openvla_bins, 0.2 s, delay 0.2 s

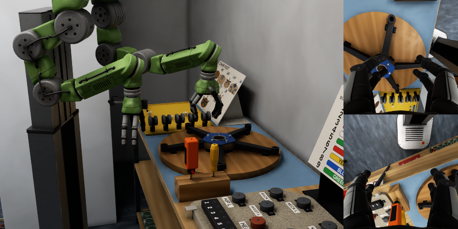R -137 75 1555, 1 95 32, 15 -31 94, 126, tips 18 -74 147, 18 74 147, -18 74 147, -18 -74 147. L 136 -2 1723, -4 93 37, -98 3 -18, 63, tips 19 41 147, 18 -38 147, -18 -39 147, -18 38 147. Base. Camera 782, -1 -95 -32

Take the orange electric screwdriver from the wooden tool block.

128 128 128 128 128 128 255 128 128 128 128 128 128 128 128 128 128 128 128 120 136 90 127 184 148 103 128 125 128 128 127 129 128 127 129 128 129 128 128 128 128
